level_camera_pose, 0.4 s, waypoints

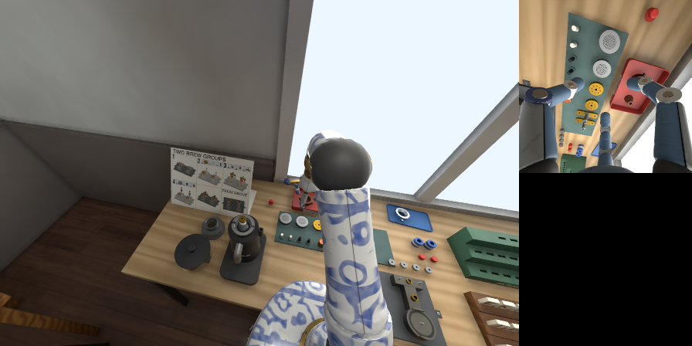R 195 658 490, 1 100 -1, 44 0 90, 71, tips 0 -43 147, 38 22 147, -38 22 147. Base. Camera 845, 0 71 70, 100 0 0
R549664372501600499544500590071t500500500i500500500m500500500 B500500500

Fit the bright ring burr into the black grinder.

R569675384501600500488500599071i501500500
